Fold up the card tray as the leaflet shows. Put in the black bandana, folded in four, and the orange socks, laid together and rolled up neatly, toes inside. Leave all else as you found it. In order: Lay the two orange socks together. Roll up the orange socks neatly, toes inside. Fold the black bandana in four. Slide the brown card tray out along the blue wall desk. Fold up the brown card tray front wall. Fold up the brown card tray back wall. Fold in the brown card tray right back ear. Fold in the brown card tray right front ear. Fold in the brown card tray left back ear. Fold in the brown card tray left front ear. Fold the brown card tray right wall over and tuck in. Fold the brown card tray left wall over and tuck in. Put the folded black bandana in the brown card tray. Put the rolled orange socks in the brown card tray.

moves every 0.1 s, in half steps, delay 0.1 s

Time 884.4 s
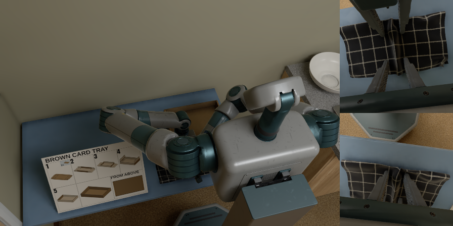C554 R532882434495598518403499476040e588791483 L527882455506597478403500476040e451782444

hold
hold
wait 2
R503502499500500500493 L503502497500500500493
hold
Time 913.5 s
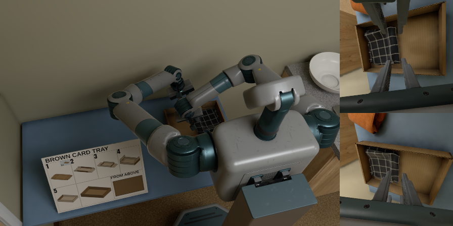C554 R542857496526590535406532487028e597763502 L537857517537593496410534473028e459773456

hold
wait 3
L504498499
hold
hold
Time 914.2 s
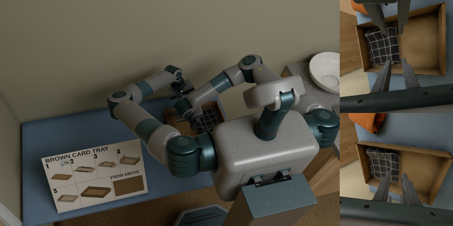C554 R542857496526590535406532487028e597763502 L537857517537593496410534473028e459773456

hold
R509492492500504506540 L495488496499498502540
R517486487499510510540e532506511 L485480495499498504540
R528480480497516516540 L473468493499494508540e483472501
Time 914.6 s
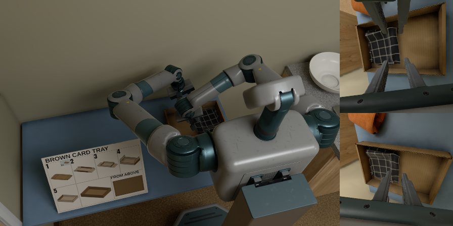C554 R543856496525591534405530489057e599763503 L536855517536593496410534472069e459772456

R533480475496520520540 L466460493499494510540e477464499
R540482473495526522540 L459452491501492511540
R543488472496532520515 L453448489500490513527
R544494470496536518500 L449446488498486512500
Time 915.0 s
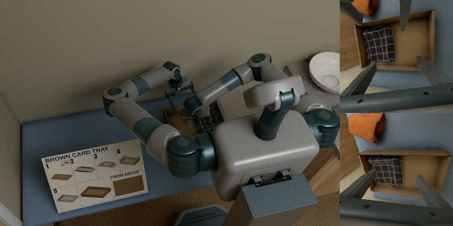C554 R548853492519594529402519500112e607764506 L530849516531595497410529469124e455768456

R541498471495538515500 L447446487498480512500
R541498471496538513500 L446446484496474511500
R542498474496538513500 L447446482496470511500
R542498474496538513500 L447446481496468511500
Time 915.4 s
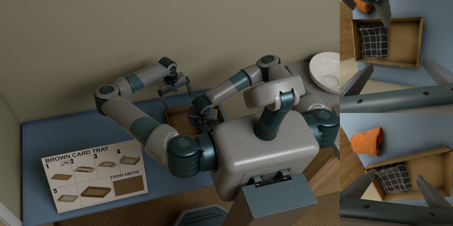C554 R556853487515596522404510525112e620768507 L520839514524597500413521455128e447759452

R542498476498538514500 L450448479495468509500
R542500476498538514500 L451448477495468509500
R540500475496538513500 L449448475495468509500e469460479
R539500477496540513500 L450448473496468511500
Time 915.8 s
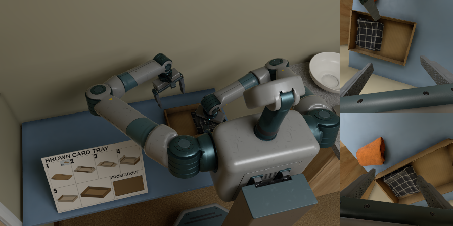C554 R562853484512598518410503543112e628771507 L512831510519598501421516440128e442755448

R537498478496540513500 L448450472496468511500
R534500480496540511500 L449452470496468511500
R534500480497538509500 L447456470494468511500
R534502480496538507500 L449458469495468509500
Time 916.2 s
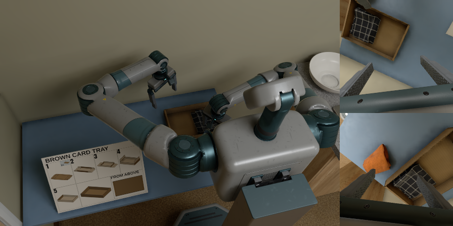C554 R568853480508599513423498564112e639775505 L503823506512599503434510426128e436748444

R533504482496540507500 L451462469495466509500
R532506481496540507500 L456466469496466507500
R531508483496540507500 L458468469496466505500
R532510481496540505500 L461470466496466505500
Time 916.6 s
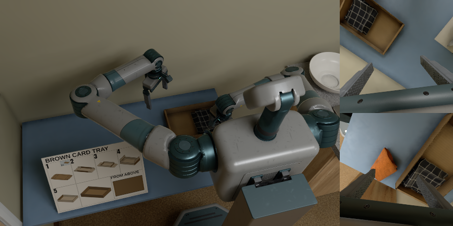C554 R574854477506600508443497582112e649780502 L493816500507600502452505412128e430743437

R529512482496540505500 L459470463496466505500
R527516482496540505500 L460472462496466505500
R528518486496540507500 L461474460496466505500
R526518485496540507500 L461474458496466505500
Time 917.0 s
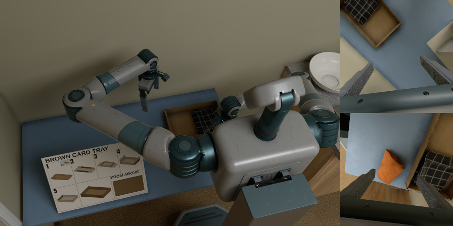C554 R578856474505600504462498592112e654783499 L487812495504600502469503405128e427741432

R526518485496540505500 L462476456496466505500
R523518487496538505500 L464478456499468504500e479480461
R521518488496534505500 L467480460499472504500e483482467
R516514490498528506500 L473482466499476504500
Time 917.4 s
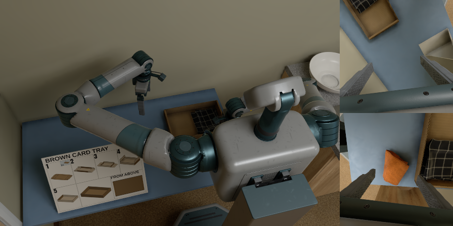C554 R583860472501600501487500599112e664788494 L479808487501600501490501400128e422737422

R513510492499522504500 L480486472497482503500
R508506496499514502500 L489492484497488501500
L496496492
hold
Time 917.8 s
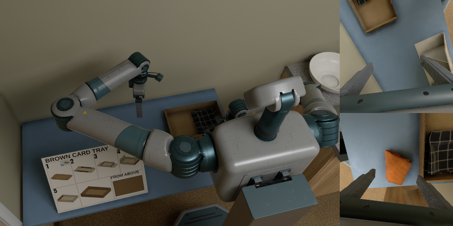C554 R584861471500600500497500600112e667790492 L476806483500600500499500400128e420737419

hold
hold
R503504497500502500492
R505512497
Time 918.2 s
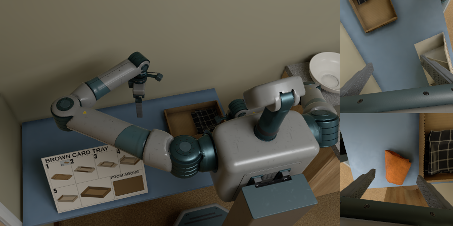C554 R584862471500600500497500600112e667790492 L476807483500600500499500400128e420737419

R505524497500504500500
R505532497500506500500
R505538497500508500500
R504540499500508500500
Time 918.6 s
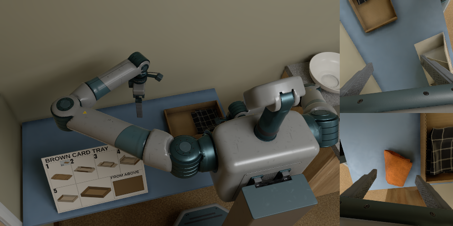C554 R585866471500600499500501600104e667792490 L476807483500600499499499400128e420737419

R504540499
R503540499501504503500
R503540499
R503540497
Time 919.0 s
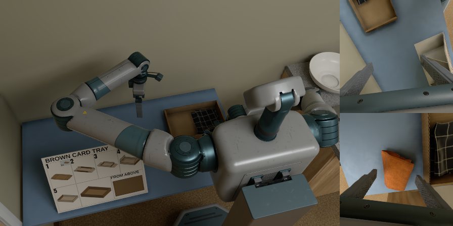C554 R585873471500600499503501600104e668795488 L476807483500600500499500400128e420737419

R503540499500502500500
R503540497
R503534499
R503524499
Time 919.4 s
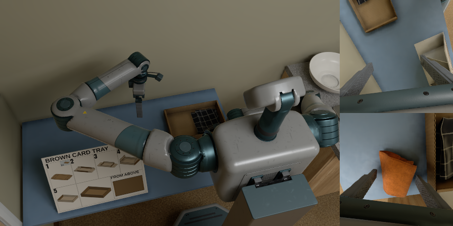C554 R585880471500600499505501600104e668798485 L476806483500600500499500400128e420737419

hold
R501504498
hold
hold
R501498498502500501497
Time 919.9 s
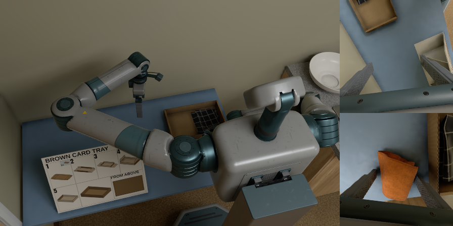C554 R585883471500600499505501600104e668799484 L476806483500600500499500400128e420737420

R501498498502500501496
R501498498500500500497
hold
R503500499500500500497
